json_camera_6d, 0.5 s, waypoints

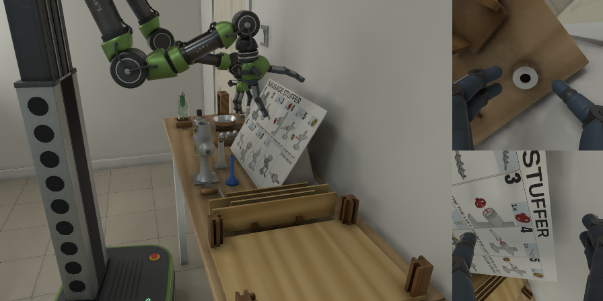R 168 -167 1094, 73 61 32, 68 -69 -23, 126, tips 0 -75 146, 12 74 147, -12 74 147. L 85 -204 1745, 1 92 39, 58 -32 75, 61, tips 0 39 146, 12 -39 146, -12 -39 146. Base. Camera 545, -1 -92 -40
{"right": {"position": [0.168, -0.167, 1.094], "rotation": [-0.083, -0.391, 0.917, 0.683, -0.692, -0.233], "gripper": 0.126, "thumb": [0.000, -0.075, 0.146], "index": [0.012, 0.074, 0.147], "middle": [-0.012, 0.074, 0.147]}, "left": {"position": [0.085, -0.204, 1.745], "rotation": [-0.815, -0.220, 0.536, 0.579, -0.323, 0.749], "gripper": 0.061, "thumb": [0.000, 0.039, 0.146], "index": [0.012, -0.039, 0.146], "middle": [-0.012, -0.039, 0.146]}, "base": [0.000, 0.000, 0.000]}

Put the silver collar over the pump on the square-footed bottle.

{"right": {"position": [0.167, -0.167, 1.094], "rotation": [-0.083, -0.392, 0.916, 0.682, -0.693, -0.234], "gripper": 0.126, "thumb": [0.000, -0.075, 0.146], "index": [0.012, 0.074, 0.147], "middle": [-0.012, 0.074, 0.147]}, "left": {"position": [0.085, -0.189, 1.749], "rotation": [-0.815, -0.219, 0.536, 0.579, -0.324, 0.748], "gripper": 0.050, "thumb": [0.000, 0.033, 0.146], "index": [0.012, -0.032, 0.147], "middle": [-0.012, -0.033, 0.147]}, "base": [0.000, 0.000, 0.000]}
